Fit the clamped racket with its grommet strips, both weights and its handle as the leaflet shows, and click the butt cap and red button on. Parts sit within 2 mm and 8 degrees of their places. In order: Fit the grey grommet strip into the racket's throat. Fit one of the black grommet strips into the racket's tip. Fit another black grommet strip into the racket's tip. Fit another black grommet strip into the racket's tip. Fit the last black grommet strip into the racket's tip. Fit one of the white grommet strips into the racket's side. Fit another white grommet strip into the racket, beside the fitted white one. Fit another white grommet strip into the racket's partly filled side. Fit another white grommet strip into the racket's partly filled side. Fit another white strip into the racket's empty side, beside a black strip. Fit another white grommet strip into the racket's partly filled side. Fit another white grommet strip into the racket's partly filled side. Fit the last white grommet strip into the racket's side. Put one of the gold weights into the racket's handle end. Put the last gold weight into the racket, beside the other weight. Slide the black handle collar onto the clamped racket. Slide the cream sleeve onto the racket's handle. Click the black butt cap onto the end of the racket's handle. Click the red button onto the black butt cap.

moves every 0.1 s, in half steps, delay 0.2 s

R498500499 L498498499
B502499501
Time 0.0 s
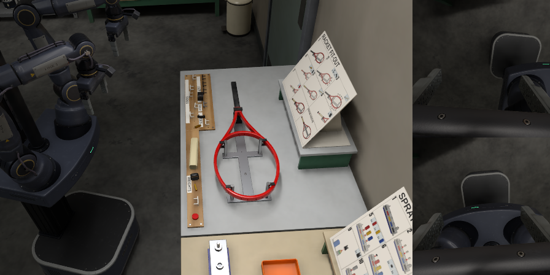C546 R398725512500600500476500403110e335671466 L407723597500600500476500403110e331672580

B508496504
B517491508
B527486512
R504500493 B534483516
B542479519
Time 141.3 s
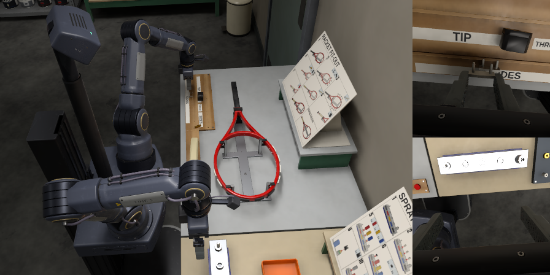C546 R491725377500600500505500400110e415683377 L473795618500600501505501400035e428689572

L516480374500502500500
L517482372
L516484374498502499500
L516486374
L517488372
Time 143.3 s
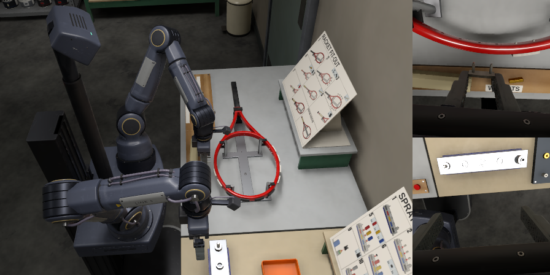C546 R491725376500600500505500400110e415683377 L493790496500600500499500400035e462688552

hold
hold
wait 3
L497498503
hold
hold
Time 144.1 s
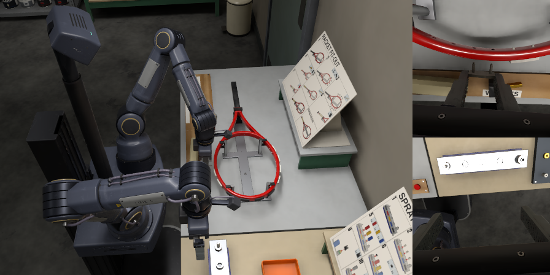C546 R491725376500600500505500400110e415683377 L493792495500600500499500400035e463688552

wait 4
L500500500
L504500501
L508498500
L508498500e511510505
L508500500e511510505
L510500503
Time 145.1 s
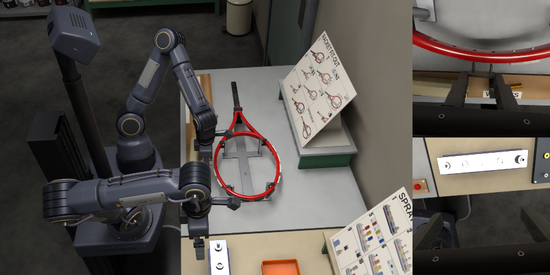C546 R491725376500600500505500400110e415683377 L495792495500600500499500400035e464689552

L510498501500500500500
L512500501
L510500501
L510500501
L508500500
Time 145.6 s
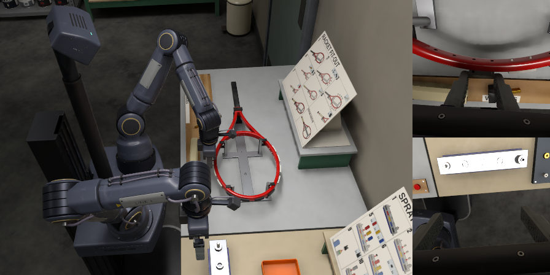C546 R491725376500600500505500400110e415683377 L498792495499600500500500400035e466691553

L498498501
hold
hold
L498500499
hold
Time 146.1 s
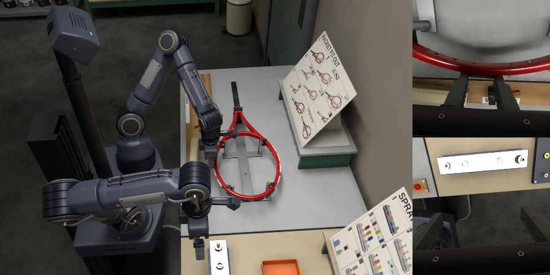C546 R491725376500600500505500400110e415683377 L498792495499600500500500400035e466691552

hold
L498500501500500500510
L498500501500500500506
hold
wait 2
L496486501
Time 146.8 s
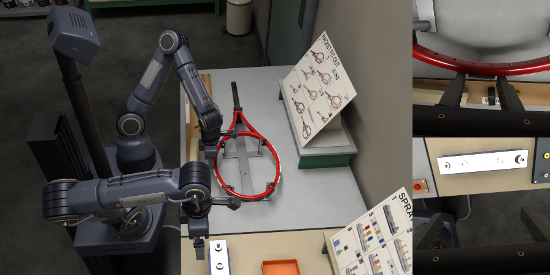C546 R491725376500600500505500400110e415683377 L498792495499600500500500400041e466691552

L491466502
L487460517
L483472543500500500503
L478490575
L476500601
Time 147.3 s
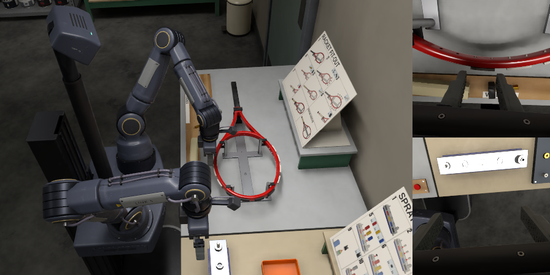C546 R491725376500600500505500400110e414683376 L497786498499600501500501400041e458687555

L473504619
L470508622
L469512624
L472512623
L474512623
